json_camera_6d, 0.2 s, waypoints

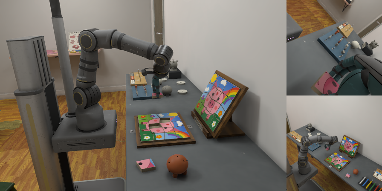R 62 -10 1002, 4 94 33, -9 -33 94, 34, tips 13 16 105, 20 63 106, 6 62 105. Base. Camera 420, -5 -94 -33
{"arm": {"position": [0.062, -0.010, 1.002], "rotation": [-0.995, 0.072, -0.072, -0.092, -0.328, 0.940], "gripper": 0.034, "thumb": [0.013, 0.016, 0.105], "index": [0.020, 0.063, 0.106], "middle": [0.006, 0.062, 0.105]}, "base": [0.000, 0.000, 0.000]}

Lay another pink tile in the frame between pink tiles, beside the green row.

{"arm": {"position": [0.055, 0.015, 0.934], "rotation": [-0.993, 0.072, -0.091, -0.109, -0.321, 0.941], "gripper": 0.020, "thumb": [0.014, 0.024, 0.103], "index": [0.019, 0.059, 0.105], "middle": [0.005, 0.059, 0.104]}, "base": [0.000, 0.000, 0.000]}
